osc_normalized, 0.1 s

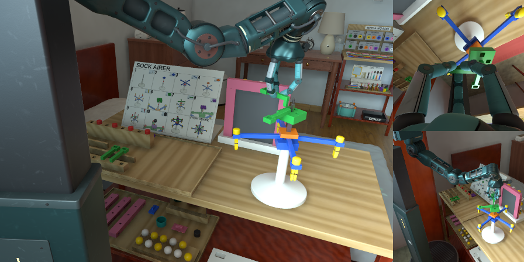R 299 -510 1087, 0 3 -100, -99 -17 0, 12, tips 0 -14 150, 11 6 150, -14 8 152. Base. Camera -529 -294 1340, 91 1 -42, 3 -100 3

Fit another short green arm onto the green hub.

[0.001, -0.003, -0.002, 0.005, 0.001, 0.000, 1.00, 0.000, 0.000, 0.000, 0.000, 0.000, 0.000, 0.000, 0.000, 0.000, 0.000, 0.000, 0.000]
